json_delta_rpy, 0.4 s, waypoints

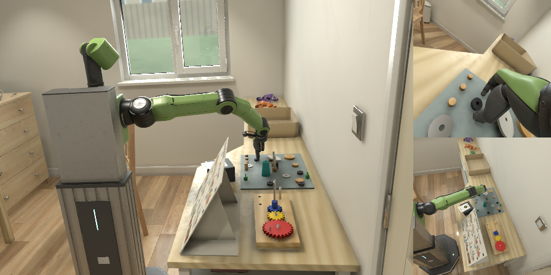R 403 -654 36, 0 0 -100, 100 0 0, 25, tips 15 19 125, 15 75 125, 6 44 74, -10 40 66. Base. Camera -1305 -545 737, 94 8 -32, 7 -100 -6

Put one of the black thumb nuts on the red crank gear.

{"arm": {"position": {"x": -0.3, "y": 4.0, "z": -12.0}, "rotation": {"roll": -0.2, "pitch": -0.4, "yaw": -3.8}, "thumb": {"thumb_x": -0.1, "thumb_y": -0.3, "thumb_z": 0.0}, "index": {"index_x": -0.1, "index_y": 0.2, "index_z": 0.0}, "middle": {"middle_x": 0.0, "middle_y": 0.0, "middle_z": 0.1}, "ring": {"ring_x": 0.0, "ring_y": 0.0, "ring_z": 0.3}}, "base": {"forward": 0.5, "left": 0.0, "turn_left": 0.0}}
